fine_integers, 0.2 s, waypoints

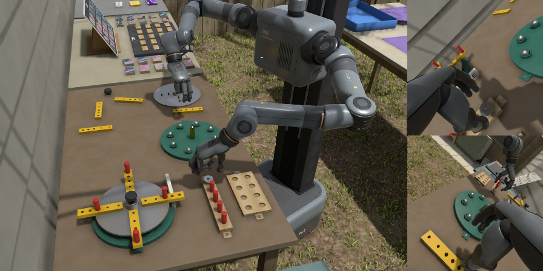R 451 -189 103, 0 1 -100, 27 96 1, 62, tips 17 7 123, 27 86 125, 6 86 124, -13 40 66. L 629 225 75, -1 1 -100, -82 57 1, 52, tips 17 -13 124, 27 -81 125, 6 -81 125, -13 -40 67. Base. Camera 1182 963 871, -48 -66 -58, -81 59 0
45082,-18934,10307,4200,31100,142,6222,1673,750,12350,2716,8630,12461,560,8614,12449,-1309,4002,6624,62883,22462,7510,14515,-27832,-113,5192,1700,-1271,12378,2665,-8096,12474,560,-8129,12475,-1310,-4022,6684,0,0,0

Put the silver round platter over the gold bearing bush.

42799,-24328,10393,-169,31438,28,6270,1684,760,12352,2695,8643,12459,560,8542,12446,-1331,4015,6565,62896,22438,7512,14519,-27836,-128,5234,1709,-1244,12379,2660,-8144,12474,560,-8181,12450,-1312,-4022,6696,-3,1,4
